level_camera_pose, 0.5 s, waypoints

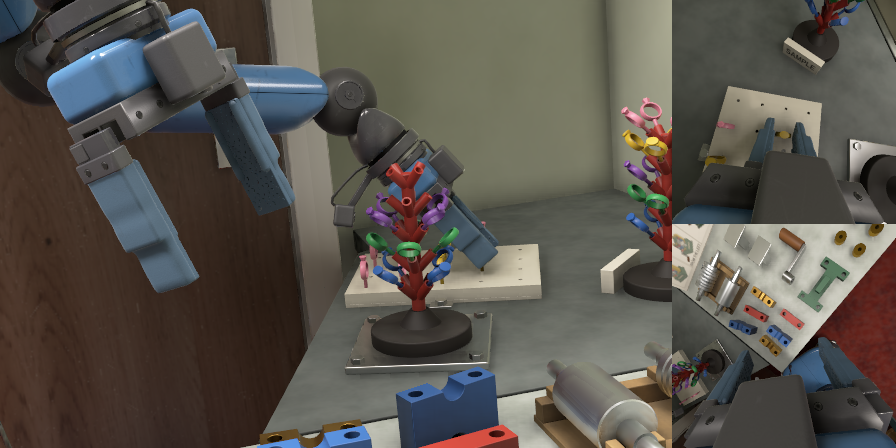R -84 137 582, 34 94 -1, -51 18 -84, 94. L 129 308 1070, 61 79 -11, -17 0 -99, 28. Base. Camera 350, -3 24 97, 99 11 0
R479534395534594499449518416094 L532577518561579489483500401028 B500500500

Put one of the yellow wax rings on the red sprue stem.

L532575517561579489483500401021
